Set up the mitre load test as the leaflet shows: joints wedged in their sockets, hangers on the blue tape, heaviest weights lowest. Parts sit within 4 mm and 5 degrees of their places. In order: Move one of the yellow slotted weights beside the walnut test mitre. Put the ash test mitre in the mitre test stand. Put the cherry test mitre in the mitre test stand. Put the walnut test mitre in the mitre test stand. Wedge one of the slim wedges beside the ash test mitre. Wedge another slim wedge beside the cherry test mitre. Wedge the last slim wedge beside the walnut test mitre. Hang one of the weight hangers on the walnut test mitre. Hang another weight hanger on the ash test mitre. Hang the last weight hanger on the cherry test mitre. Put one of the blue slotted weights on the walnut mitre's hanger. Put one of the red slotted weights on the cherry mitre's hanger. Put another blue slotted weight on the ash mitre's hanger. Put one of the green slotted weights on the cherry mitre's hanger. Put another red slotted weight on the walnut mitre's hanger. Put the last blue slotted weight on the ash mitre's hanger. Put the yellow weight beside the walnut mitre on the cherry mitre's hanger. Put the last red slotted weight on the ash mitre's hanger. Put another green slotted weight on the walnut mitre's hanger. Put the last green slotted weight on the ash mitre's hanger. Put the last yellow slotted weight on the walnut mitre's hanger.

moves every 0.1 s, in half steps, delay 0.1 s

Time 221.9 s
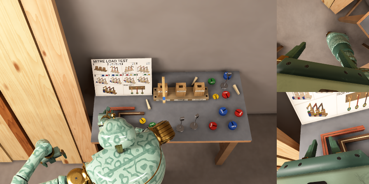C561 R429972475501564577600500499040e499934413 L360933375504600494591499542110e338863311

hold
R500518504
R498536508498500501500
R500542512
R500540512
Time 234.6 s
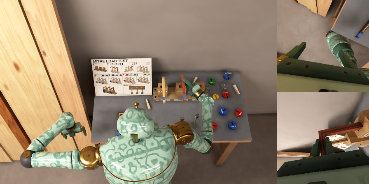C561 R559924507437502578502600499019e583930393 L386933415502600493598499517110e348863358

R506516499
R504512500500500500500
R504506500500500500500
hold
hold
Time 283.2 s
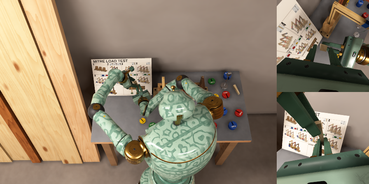C561 R482934504476520595591471529009e554896486 L479922502550584522532506405038e430861422

hold
hold
hold
R500500500500500500520
hold
hold
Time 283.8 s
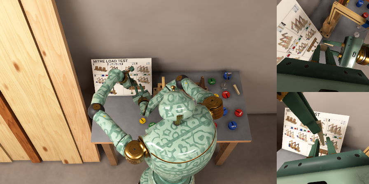C561 R482934504476520595591471529029e554896486 L479922502550584522532506405018e430861422

hold
R505494482
R512488452
R529482444494500499500 L505514497495502508500
R549474462489500497500 L514540496486508523500
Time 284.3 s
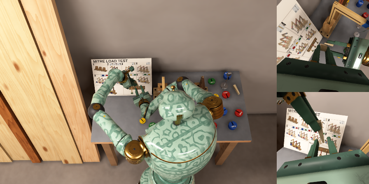C561 R484933498476521595591471529029e555899485 L479922502550584522532506405018e430861422

R575468495480500498500e574504527 L519552500483510530500
R599464525472500496500e599474549 L515542502485508526500
R609456542466500495500 L507522500492504517500
R609450545465500494500 L502508496
R605442543464502492500
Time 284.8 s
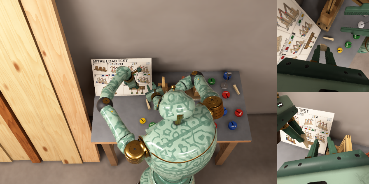C561 R506923501476543587590476537029e576898493 L482932502534594509525500403018e441861430

R599432542465506489500
R591426540464508487500e596412518
R585424534464512487500
R581434520461518491500 L500498500
R579458502456526494500
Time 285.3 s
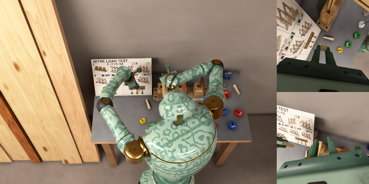C561 R530905511486570570590480538029e603877499 L482932502534594509525500403018e441861430

R578486484452534499500
R574510468448542504500
R574526456447548505500
R572530453447550505500
R569530452448550507500
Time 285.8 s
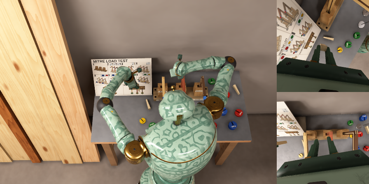C561 R550906504502594535599493512029e618865496 L482932502534594509525500403018e441861431

R568530450448550507500
R558524457454544505500
R541516467466530502500
R522508482481518500500
R509504492491508501500
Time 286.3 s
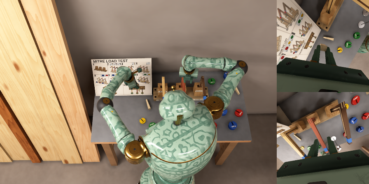C561 R564912495504600497598496478029e633864488 L482932502534594509525500403018e441861430

hold
hold
hold
R499498498 B500500495
B500500482
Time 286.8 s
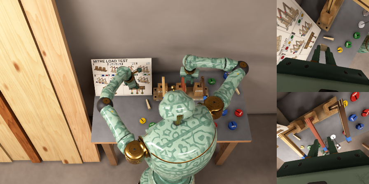C561 R564912494503600494597496476029e634864487 L482932502534594509525500403018e441861431

B500499464
B500499449
B500499439
B500498438
B500498446
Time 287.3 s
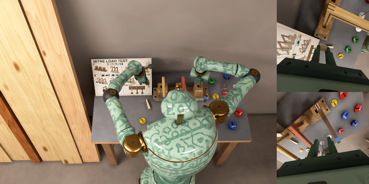C561 R582912489502600494592496461029e648864473 L503932510535594503509500400018e449861444

B500499459
B500500477
hold
hold
hold
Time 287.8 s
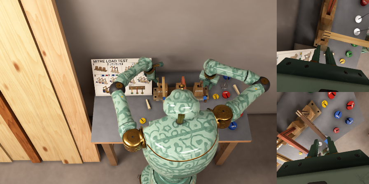C561 R592912484501600494588496452029e658864459 L515932513535594500499500400018e457861455

hold
L513510499
L525520498
L529526498
L525524498
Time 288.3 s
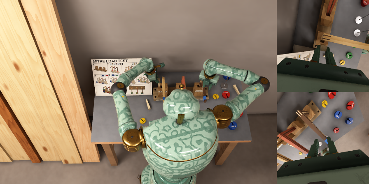C561 R592912485502600494588496452029e658864459 L519935513535594500500500400018e459863456

L515522498
L506518499
L500516500
L500516500
L502510499
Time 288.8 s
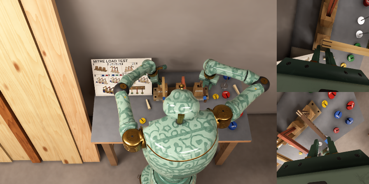C561 R592912485502600494588496452029e658864459 L521941513535594500500500400018e462867456

hold
hold
hold
L500514500
L502526499
L502532499
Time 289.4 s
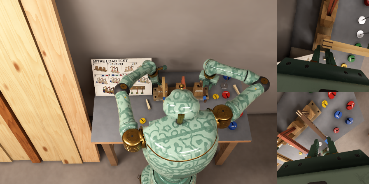C561 R592912485501600494588496452029e658864459 L521942513535594500500500400018e463868456

L502530499
L502526499
L502520499
L501516497
L499514498
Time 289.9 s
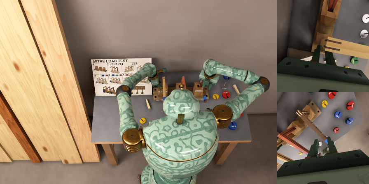C561 R592912485501600494588496452029e658864459 L522950513535594500500500400018e465873456

hold
hold
L499504498
hold
L499504498500500500522
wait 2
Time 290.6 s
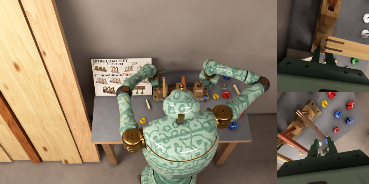C561 R592912484501600494588496452029e658864459 L522951513536593500500500400018e465874456

hold
R506504501500498500500 L499494498
R531534511501482497500 L490470499
R557564523500466493500 L481444503498498501500
R573580530501460490500 L476422510493490497500
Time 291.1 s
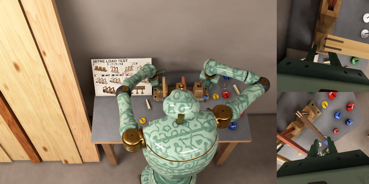C561 R595915486502600494590495457029e659865458 L521950513535594500500500400040e464873456

R576582530502458492500 L475410520487480494500e489454502
R576584530502456492500 L475394532479470489500e505456504
R577584532504456491500 L478384537476464484500e509468504
R577584532504456491500 L491380527484470479500e489470497
R577582532504458491500 L505384508497480473500e457464487
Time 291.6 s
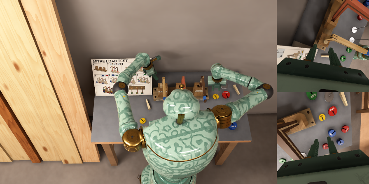C561 R614937494512599498599488493029e663870451 L515925519543590496519487403040e461862456

R574580531504458491500 L524386482518496465500
R570576529502460492500 L541390460534510460500
R552558522503468493500 L553392445544518458500
R536538515502480496500 L556398443547520459500
R517518508502490499500 L544420453538518467500
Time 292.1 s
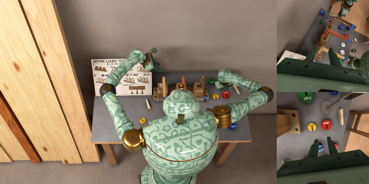C561 R632957502519598505594480527029e664874448 L522896514568573511518499402040e442855449

R507506503502496499500 L527446469527512476500
L514476484513506487500
L505492492
hold
hold
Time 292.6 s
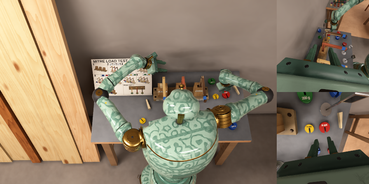C561 R634959503520598506593479531029e664875448 L529883507580557518511517402040e435858444

hold
hold
B499497499
B497489499
R502500499 B495480500
B493472500
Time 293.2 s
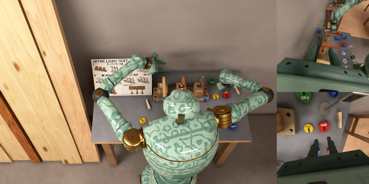C561 R635959503520598506593479531029e666875448 L530883507581556518510517402040e437858444

B491468500
B492471500
B494478500
B497488500
hold
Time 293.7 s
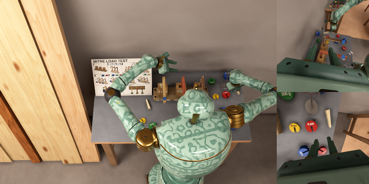C561 R651959503520598507593479531029e681875448 L546883506580557518510517402040e451858444

hold
hold
hold
R521520522
R538542545
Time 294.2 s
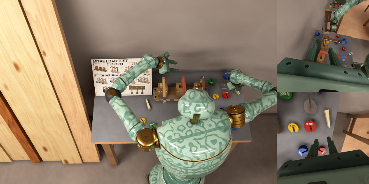C561 R652959503520598506593479531029e682875448 L546883507581556518510517402040e452858444

R543550553
R541546550
R532534539
R521522527
R511510514
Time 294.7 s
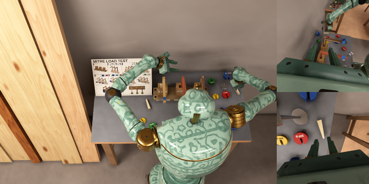C561 R661970515520598506593479531029e677881453 L546884507580557518510517402040e452858444

hold
hold
hold
R499516498500502500500
R498534497
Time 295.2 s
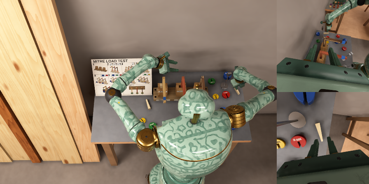C561 R662972517520598507593479531029e676882454 L546883507581556518510517402040e452858444

R499544498
R499542498
R502534499
R502528499
R502520499
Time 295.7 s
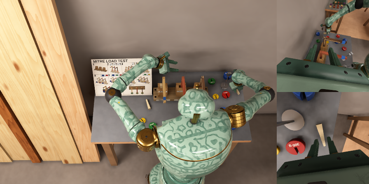C561 R662982517520598506593479530029e672888456 L546883507581556518510517402040e452858444

R500512500
R502506499
hold
hold
R500498500500500500471
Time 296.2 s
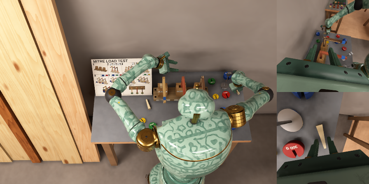C561 R663985517520598506593479530029e671890457 L546883507581556518510517402040e452858444

hold
hold
hold
hold
hold
R500476500
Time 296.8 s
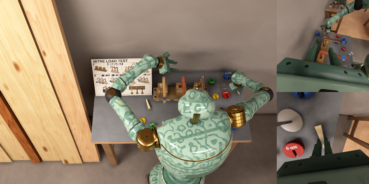C561 R663985517520598506593479530010e671890457 L546883507581556518510517402040e452858444

R503450501499500498500
R509424511495496489500
R517406523491492478500
R524390535486488466500
R527380540482486460500
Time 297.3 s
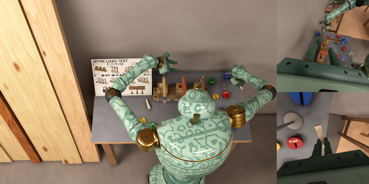C561 R665968520530595504589471535010e673884457 L546883507581556518510517402040e452858444

R524376542483484458500
R510382539488480463500e477472535
R481394533498476471500e485470526
R449412525506472480500
R416426517514466489500
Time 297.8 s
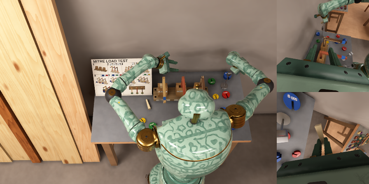C561 R666939529557582505569449552010e669877464 L546884507581556518510517402040e452858444

R394438512521462499500
R383444510529462505500
R378444508534462509500
R373442509542464511500
R372438510547468515500
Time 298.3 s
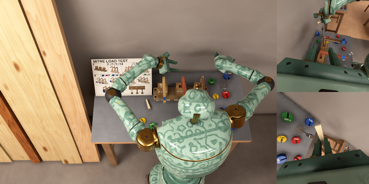C561 R637922532548577542551436558010e669874465 L546883507581556518510517402040e452858444

R372438507551470517500
R373438504554472518500
R372442495555472520500
R371446486554472523500
R371452475555474524500
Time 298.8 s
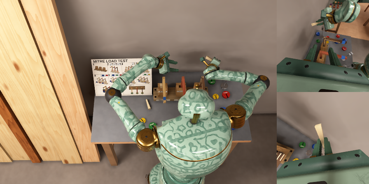C561 R604907532522552582550422537010e664877469 L546884507581556518510517402040e452858444

R372460465555476527500e444542528
R371466453557476530500e434550527
R374470447555478531500
R389476440555482534500
R408482437549486537500
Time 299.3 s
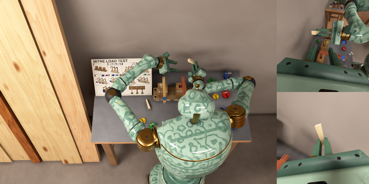C561 R572897521495509599566426510010e649889476 L546884507581556518510517402040e452858444

R439490444537490533500
R467496459524494523500
R485500476512496511500
R495500492505498504500
hold
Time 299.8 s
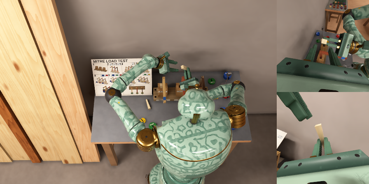C561 R561896511490484598580440498010e637901475 L546883507581556518510517402040e452858444

R500500500
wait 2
L519506500502496496500
L539514502505494492500
L544520503505496492500
L536520505
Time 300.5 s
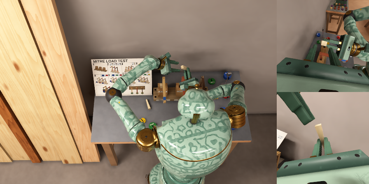C561 R561896511490483598580440498010e637901475 L550885507582554521513518402040e453859445

L524514504
L515510502
L507504500
hold
hold
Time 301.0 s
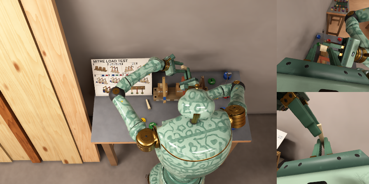C561 R561896511490483598580440498010e637901475 L556889508582552522514519403040e457862447

L499498498500500500460
hold
hold
L502500499
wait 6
L501500497
hold
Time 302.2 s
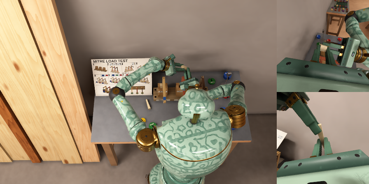C561 R561896511490483598580440498010e637901475 L556888508582552522514519403018e457862447

hold
hold
R500498500500500500519
hold
hold
hold
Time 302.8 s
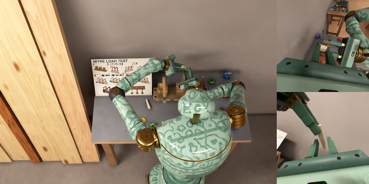C561 R561896511490483598580440498029e637901475 L556889508582552522514519403018e457862447

R503502482
R506508454
R523510446497506499500 L479518508499504510500
R547510461494512501500 L444550523499514532500
R577508492488520503500e545514467 L421576533495520545500
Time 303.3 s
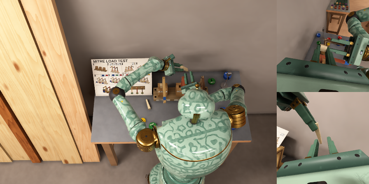C561 R564897503492485599580440497029e637905472 L553891509580557520510519402018e457862447

R606508523483526503500e567496467 L426584532493518549500
R624506540479532504500e579486464 L451590524490512549500
R633506546477534505500 L483596511488504545500
R632504545479534504500 L513598499487496539500
R632506545479536504500 L536600489485490533500
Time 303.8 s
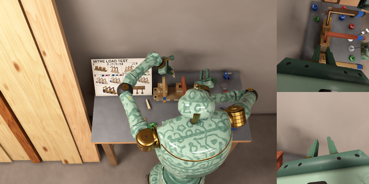C561 R594899511518502598580442487029e654904463 L541915515552585505493510401018e468861453

R633506542477536505500 L539586487486488527500
R634506541477536505500e560452472 L533564489491490520500
R632506526478538509500e554450473 L519534493496494512500
R634506506477542517500
R624508486473542524500
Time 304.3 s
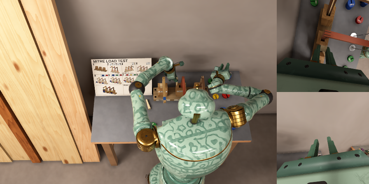C561 R629901520547523585577443473029e671893454 L548932513536593500500500400018e484865457

R601508472470536531500
R564506467464526537500
R520504468458512538500
R480500472452500540500
R455494477449492539500
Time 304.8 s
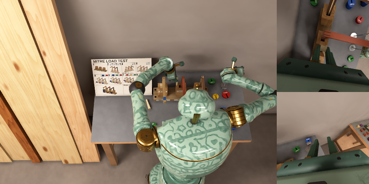C561 R645903514551562560586457472029e681881447 L548932513536593500500500400018e485865457

R437492476448486537500e490476532
R430498468449480535500e485468536
R425506455448474530500e488472529
R420520437448468526500e485484526
R415530421447462521500e486492523
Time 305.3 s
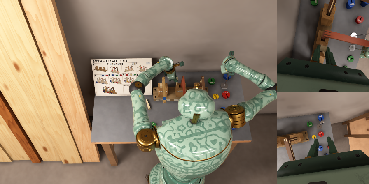C561 R628903504519594529598478504029e678875454 L548932513536593500500500400018e485865457

R415540409448456519500e482504523
R426536419456462516500e483510522
R446528440468472513500e485516517
R468516464481482507500
R487506482490492504500
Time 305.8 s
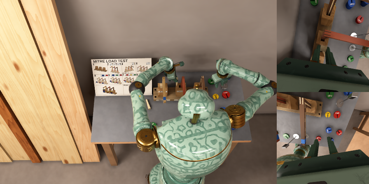C561 R611911485503600496592499539029e674876460 L548932513536593500500500400018e485865457

hold
hold
hold
L513510499
L524522497
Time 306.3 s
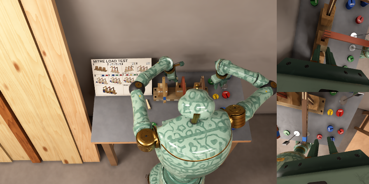C561 R610912484502600493592501540029e673876460 L549932513536593500500500400018e485865457

L527526497
L523522500501502497500
L513520499
L506520499
L502518499
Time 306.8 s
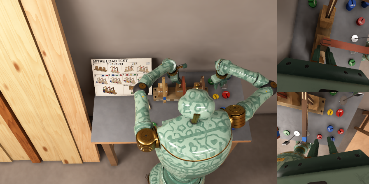C561 R610912484502600493592501540029e673876460 L554939512537593499499500400018e490870458

L502516499
hold
L499502498
hold
hold
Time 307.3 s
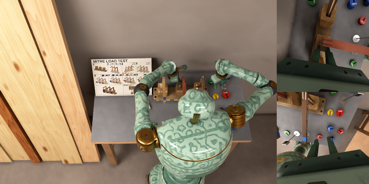C561 R610912484502600493592501540029e673876460 L554941512537593500499500400018e491872458

hold
hold
L502512499
L502526499
L502534499
L502530499
